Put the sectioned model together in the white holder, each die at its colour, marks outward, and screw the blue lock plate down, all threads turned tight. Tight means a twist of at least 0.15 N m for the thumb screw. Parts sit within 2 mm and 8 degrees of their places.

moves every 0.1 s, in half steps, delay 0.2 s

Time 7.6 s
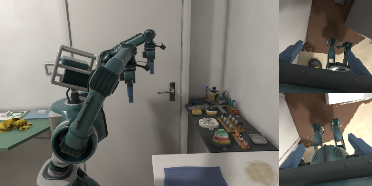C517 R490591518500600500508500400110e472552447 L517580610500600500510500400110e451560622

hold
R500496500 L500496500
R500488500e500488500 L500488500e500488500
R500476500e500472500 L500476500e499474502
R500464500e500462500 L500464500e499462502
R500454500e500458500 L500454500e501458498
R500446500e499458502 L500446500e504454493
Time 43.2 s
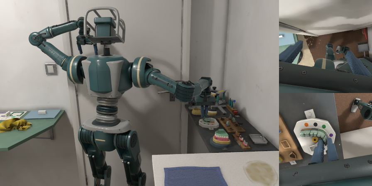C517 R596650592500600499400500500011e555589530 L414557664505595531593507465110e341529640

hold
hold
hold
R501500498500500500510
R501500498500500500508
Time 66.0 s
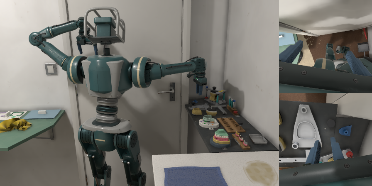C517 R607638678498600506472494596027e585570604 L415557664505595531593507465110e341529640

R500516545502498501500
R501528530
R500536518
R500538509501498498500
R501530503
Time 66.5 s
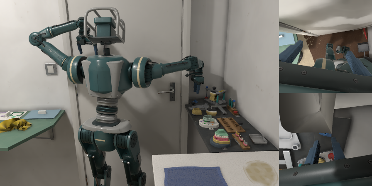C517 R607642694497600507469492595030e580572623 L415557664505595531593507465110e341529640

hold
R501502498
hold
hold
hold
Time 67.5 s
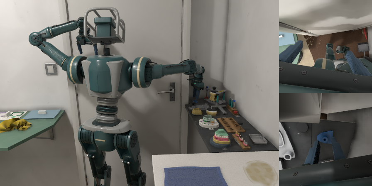C517 R606653695490599506468491594030e579578626 L415557664505595531593507465110e341529640

R498510499500500500474
hold
hold
hold
R500498500
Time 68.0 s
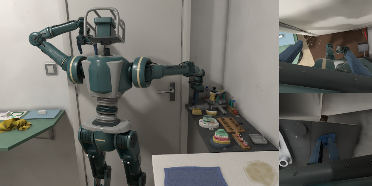C517 R606657694489599505467492594015e577581628 L414557664505595531593507465110e341529640

R500480500
R502456501
R501438498
R499434497500502500500
R500444491500504500500
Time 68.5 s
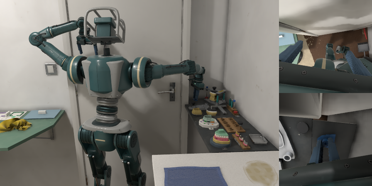C517 R606651694489599505467492594014e578579627 L415557664505595531593507465110e341529640

R499458484499508502500
R501470471499514502500
R500478460500518500500
R499488439498528499500
R498494419497538501500
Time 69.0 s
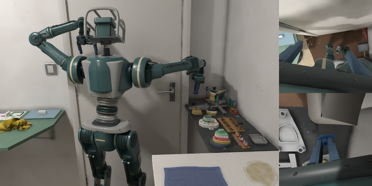C517 R606638689490599506475492597014e581572620 L415557664505595531593507465110e341529640

R500496400497546501500e519494389
R500498386497550501500
R497498383496554503500
R497498383495554502500
R497498383495554502500
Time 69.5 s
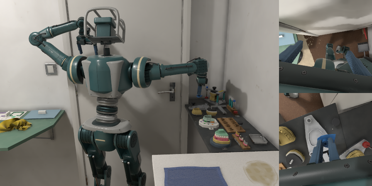C517 R605637664492599508516493599014e586571592 L415557664505595531593507465110e341529640

R498498381496554503500
R498496381496554503500
R500496382496556503500e452548403
R500498382496556503500e444550410
R500498382496554503500e440542419
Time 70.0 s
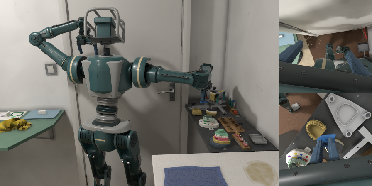C517 R604636631495600509563496578014e580582560 L415557664505595531593507465110e341529640

R499496388496550503500e439534430
R498498399496546503500e441528442
R499502420496536503500e452520456
R500506440499526502500
R501516456499520502500
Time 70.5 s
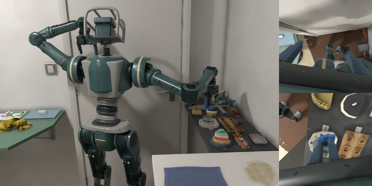C517 R603635602497600509592499540014e563593538 L414557664505595531593507465110e341529640

R500524469497514501500
R501532480498508499500
R501534489500504500500
R500522496e494510499
hold
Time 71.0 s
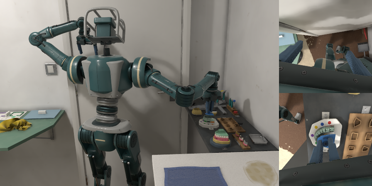C517 R603642592497600508597500526014e555595532 L414557664505595531593507465110e341529640

hold
hold
R500500500503492495500
R502502501503486488500
R500506500503490490500
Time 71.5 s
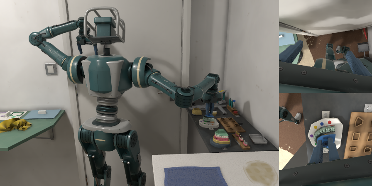C517 R603643592498600508596500526014e554596532 L415557664505595531593507465110e341529640

R500508500502496496500
R500512500
R500516500
R500516500
R501512498
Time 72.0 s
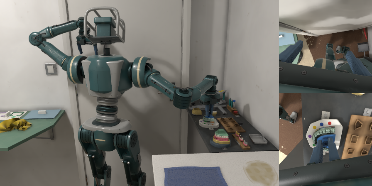C517 R603646592502599510594494532014e552597531 L415557664505595531593507465110e341529640

R501510498
R500508500
hold
hold
R500502500500500500510
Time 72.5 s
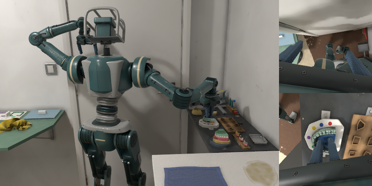C517 R603649592502599510594494532014e552597530 L415557664505595531593507465110e341529640

R500502500500500500504
R500496500
R500478500500498500500e502502501
R503462499500496500500e504500502
R509462495500484500500
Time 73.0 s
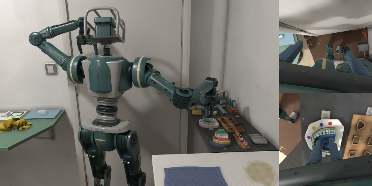C517 R603648592502599510594494533018e552597530 L415557664505595531593507465110e341529640

R516472490498468499505
R529486483497444501500e516488508
R539496475496422500507e522486513
R547504467496408498500e524482514
R551504465496400498504e526478515
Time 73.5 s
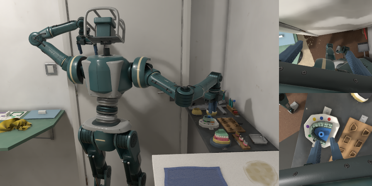C517 R608641589499600509578495562026e554595532 L414557664505595531593507465110e341529640

R553502466497396496500e527480518
R555502465495394496504e526482520
R555504465496394494500e524482519
R555504465498396495503e523486520
R555504465500396496500e520484519
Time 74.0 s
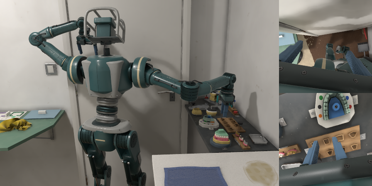C517 R623641579495600503494497600035e562590536 L415557664505595531593507465110e341529640

R554504467500396496504e523488522
R553504470501402494500e519492520
R546506474501414494500e516492517
R533512478500436496500e513498515
R520512487501460498500e510500512
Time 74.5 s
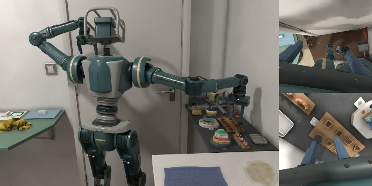C517 R637643570498600500415499553042e568586542 L415557664505595531593507465110e341529640

R509510495501480498500
hold
hold
hold
R500510500
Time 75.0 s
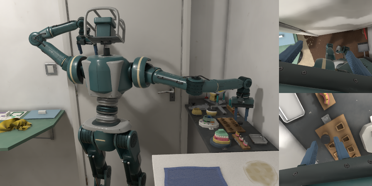C517 R641645567500600500404500529042e570586544 L414557664505595531593507465110e341529640

R502520501500500500497
R502522501
R499522502
R500516500
R500508500500500500462
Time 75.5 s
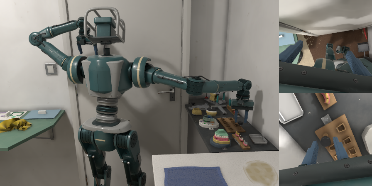C517 R641649567500600500404500529039e570586545 L415557664505595531593507465110e341529640

R500504500
hold
hold
R500498500
R500478500
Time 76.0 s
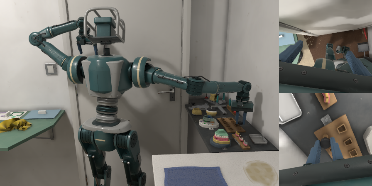C517 R641651567500600500404500529024e570586545 L414557664505595531593507465110e341529640

R500456500
R498440499
R497436501499496502500e500496500
R490452506499482502500e497498496
R482474514500464500500e492498489
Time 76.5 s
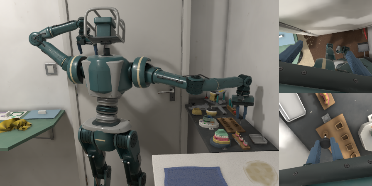C517 R641640567500600500404500529024e570584544 L414557664505595531593507465110e341529640

R469490518500442500500e485502481
R459498524500424500500e482502478
R455500529500414500500e478500476
R454498531502410501500e481502480
R452500530501410503500e482504482
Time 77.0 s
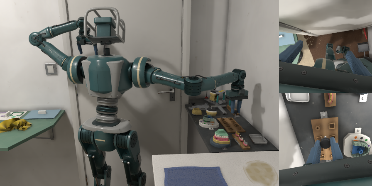C517 R633635572500600499402500478024e567584540 L415557664505595531593507465110e341529640

R453500528499410502500e486504487
R455500529500410500500e486500487
R454500531502410501500e486498487
R453498528501412503500e489500490
R453498528499412502500e489498490
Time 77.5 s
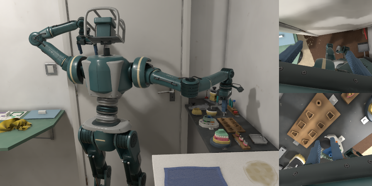C517 R620635581500600499454500411024e562585535 L415557664505595531593507465110e341529640

R454500531500410500500e489500490
R455500529500412500500e494498495
R459500524500424500500e494498495
R468502520501436503500e495500496
R480510514501458503500
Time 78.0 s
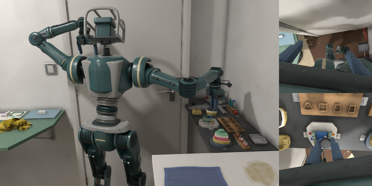C517 R608634589500600499535499406024e559585533 L414557664505595531593507465110e341529640

R489516508500478500500
R495512502500490500500
R498504499
hold
hold
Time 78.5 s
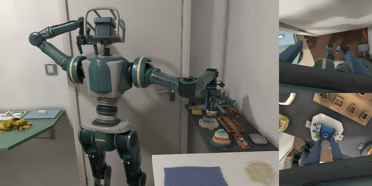C517 R603637591499600500560500420024e558584532 L415557664505595531593507465110e341529640

R502504501
R502508501501500498500
R500510500
R500512500
R500516500
R500520500
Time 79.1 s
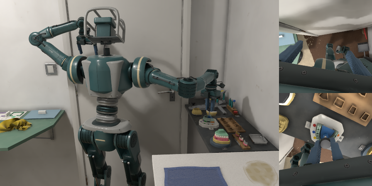C517 R604638591500600500560500420024e558585532 L415557664505595531593507465110e341529640

R500524500
R500524500
R500520500
R500516500
Re498506499
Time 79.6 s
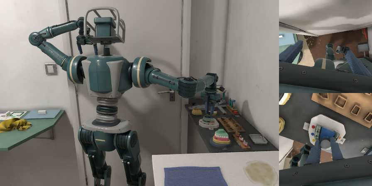C517 R604644591500600500560500420024e558584532 L415557664505595531593507465110e341529640

hold
hold
R500502500500550500500e498506499
R500502500500598500500
R500502500500614500500e501508503
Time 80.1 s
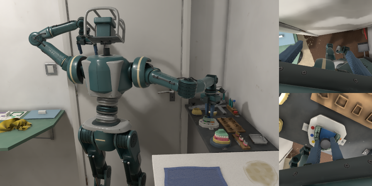C517 R604646591500600500560500420024e558585532 L414557664505595531593507465110e341529640

R500502500500616500500e499514502
R500502500500618500500
R500502500500618500500e499512502
R500502500500618500500
R499502502502616501500e497514501
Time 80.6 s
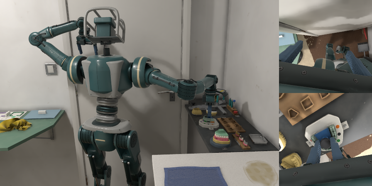C517 R604646591500600500463500407024e558587532 L414557664505595531593507465110e341529640

R499502502502616501500e497516501
R499502502500618500500e497516501
R499502502500616500500
R499502502502616501500e497512501
R501502503502618501500e498518504
